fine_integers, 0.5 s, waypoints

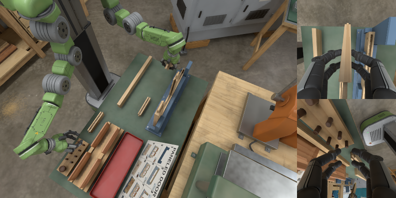R 285 -544 75, 22 44 -87, -89 46 0, 26, tips 19 -21 147, 18 21 146, -18 21 147, -18 -21 147. L 550 111 183, -9 21 -97, 100 1 -9, 15, tips 18 15 145, 18 -16 145, -18 -15 145, -18 15 145. Base. Camera 712 -497 972, -19 38 -91, 88 47 1
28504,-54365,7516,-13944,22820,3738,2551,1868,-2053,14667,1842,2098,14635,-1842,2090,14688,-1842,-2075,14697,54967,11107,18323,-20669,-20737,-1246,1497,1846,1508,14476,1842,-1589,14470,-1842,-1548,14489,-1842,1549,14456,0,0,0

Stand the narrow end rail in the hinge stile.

28504,-54381,7512,-13947,22823,3737,2577,1867,-2101,14729,1842,2126,14701,-1842,2123,14697,-1842,-2162,14690,59899,15290,24003,-23366,-23123,4342,25,1844,-1584,12677,1842,2589,11589,-1842,2758,11592,-1842,-2647,11656,-15,-8,0
